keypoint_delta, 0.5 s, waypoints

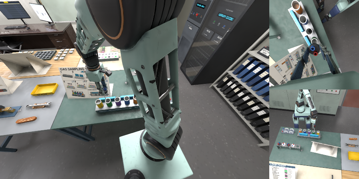R -208 473 371, 0 100 -1, -6 -1 -100, 44. Base. Head -16 52. Camera 754, 0 79 62, 100 0 0

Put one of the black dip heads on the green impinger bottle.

R497580499499500486501501514 B500500500 E500500
